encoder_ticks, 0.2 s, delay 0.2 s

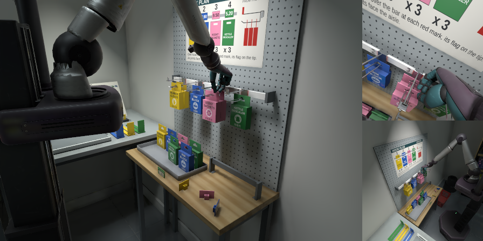R joints -4 38 19 102 6 -3 -3, 595 237 412, 5 25 -97, 96 26 12, 5, tips 14 37 124, 24 57 125, 6 57 125, -10 41 61, -21 40 55. Torso joints 914. Base. Camera 84 -668 606, 34 89 -31, 93 -35 0
1999,2484,2259,3206,2113,2013,2012,5,14,37,124,24,57,125,6,57,125,-10,41,61,-21,40,55,914,0,0,2048

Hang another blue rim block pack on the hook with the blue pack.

2065,2438,2304,3341,2095,1935,2009,6,15,36,124,24,58,126,6,57,125,-10,41,63,-21,40,57,914,0,0,2048
